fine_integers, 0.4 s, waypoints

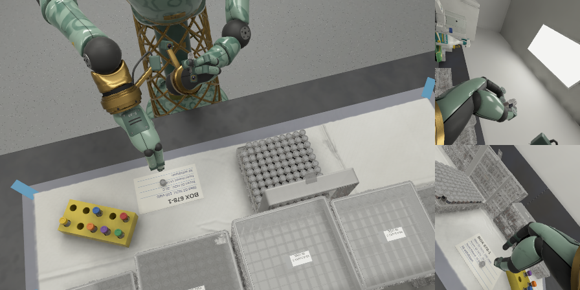R 594 -120 90, 16 1 -99, 97 20 16, 10, tips 13 23 105, 13 56 106, 5 36 62. L 476 -17 181, 42 -37 83, -33 -91 -24, 0, tips 15 -36 102, 15 -35 56, 5 -34 51. Camera 891 -72 705, -43 10 -90, 26 97 -2
59416,-12028,8986,19138,23344,1678,1012,1327,2323,10504,1296,5559,10566,501,3629,6219,47558,-1673,18091,7064,-4648,27441,0,1470,-3638,10183,1522,-3457,5589,462,-3362,5073

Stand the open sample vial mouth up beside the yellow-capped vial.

50613,-4991,20949,15498,22456,-2372,1006,1300,2288,10497,1286,5543,10561,482,3621,6148,47577,-1594,18087,7083,-4631,27439,0,1443,-5754,9238,1418,-2956,5372,548,-2981,4992
